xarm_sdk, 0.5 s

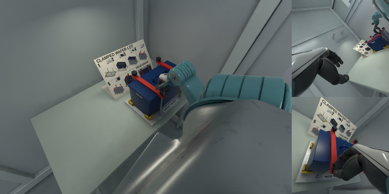R 293 -479 947, 0 0 -100, 75 -66 0, 26, tips 13 26 124, 22 67 125, 4 67 125. L 297 290 1036, 40 -51 -76, -52 56 -64, 40, tips 15 -20 124, 22 -74 125, 4 -74 125. Base. Head -54 49. Camera 96 -63 1415, 39 -53 -75, -81 -59 0
right.set_servo_cartesian([292.5, -479.1, 947.0, 179.9, -0.3, 48.4])
right.set_gripper_position(230)
right.move_thumb(13.2, 26.2, 123.7)
right.move_index(22.1, 67.4, 125.0)
right.move_middle(3.8, 66.9, 125.0)
left.set_servo_cartesian([296.8, 289.5, 1036.5, -139.9, -2.3, -138.9])
left.set_gripper_position(352)
left.move_thumb(15.3, -19.5, 123.9)
left.move_index(21.5, -74.1, 124.9)
left.move_middle(3.8, -74.5, 125.5)
base.move(0.0, 0.0, 0.0)
head.move(-53.7, 48.6)

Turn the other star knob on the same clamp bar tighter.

right.set_servo_cartesian([292.5, -479.0, 948.1, 179.9, -0.3, 30.9])
right.set_gripper_position(96)
right.move_thumb(25.0, 55.4, 112.6)
right.move_index(20.1, 48.7, 118.9)
right.move_middle(4.4, 57.6, 121.8)
left.set_servo_cartesian([297.0, 289.5, 1036.4, -139.9, -2.3, -138.9])
left.set_gripper_position(355)
left.move_thumb(15.4, -19.3, 123.9)
left.move_index(21.5, -74.2, 124.9)
left.move_middle(3.8, -74.8, 124.8)
base.move(0.2, 0.0, 0.0)
